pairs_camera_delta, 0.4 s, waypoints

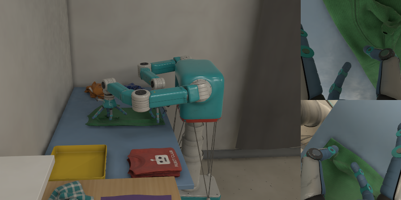R 34 102 1638, -4 92 38, -99 -1 -10, 36, tips 0 -41 123, 97 0 107, 0 8 123, -98 0 106. L -244 108 1604, -3 93 38, -35 -36 86, 36, tips 0 41 123, 99 0 106, 0 -8 123, -98 0 106. Base. Camera 786, 4 -92 -38

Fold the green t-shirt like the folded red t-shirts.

R: position x=-1 y=+28 z=+7 rotation rx=-0.1 ry=+0.0 rz=+0.0 grip=-1 thumb thumb_x=+0 thumb_y=-1 thumb_z=+0 index index_x=+1 index_y=+0 index_z=-1 middle middle_x=+0 middle_y=+0 middle_z=+0 ring ring_x=+0 ring_y=+0 ring_z=+0 | L: position x=-10 y=+20 z=+21 rotation rx=-0.4 ry=+11.7 rz=+5.0 grip=+1 thumb thumb_x=+0 thumb_y=-1 thumb_z=+0 index index_x=+1 index_y=+0 index_z=-2 middle middle_x=+0 middle_y=+0 middle_z=+0 ring ring_x=+1 ring_y=+0 ring_z=+0 | base forward=+0 left=+0 turn_left=+0.0
